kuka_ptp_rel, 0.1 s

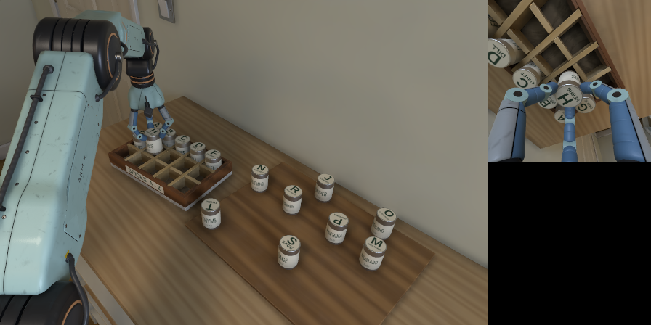R joints -39 53 58 -3 66 -74, 510 415 108, 0 0 -100, -41 91 0, 37, tips 0 -28 146, 23 13 146, -22 13 146. Torso joints 317. Base. Camera -14 -304 678, 63 47 -62, 61 -79 1

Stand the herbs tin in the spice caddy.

PTP_REL {A1 0.02, A2 0.36, A3 0.24, A4 -0.01, A5 -0.60, A6 0.01}
GRIP(22.9)
